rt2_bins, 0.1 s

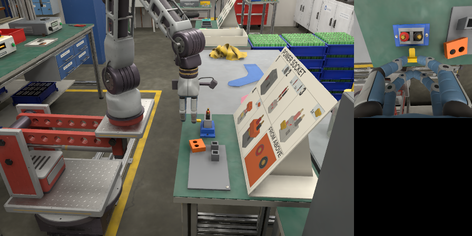R 627 -284 53, 0 -1 -100, 0 -100 1, 16, tips 18 -17 146, 18 15 146, -18 5 146, -18 -5 145. Camera 673 -1120 517, -9 87 -49, 100 9 -2

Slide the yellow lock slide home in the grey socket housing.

0 129 128 128 127 127 127 252 128 128 128 128 128 128 128 128 128 128 128 128
